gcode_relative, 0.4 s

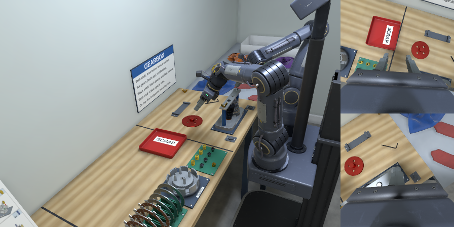R 335 -197 176, 49 -27 -83, -49 -87 0, 0. L 416 140 205, 55 10 -83, 19 -98 0, 50. Base. Camera -97 1165 860, 47 -71 -52, -86 -51 -9

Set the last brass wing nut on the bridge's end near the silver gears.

T1 G91 G1 X23.1 Y-6.4 Z8.6 A0.0 B0.1 C0.5 S34.0
T2 G91 G1 X-0.3 Y-0.1 Z0.1
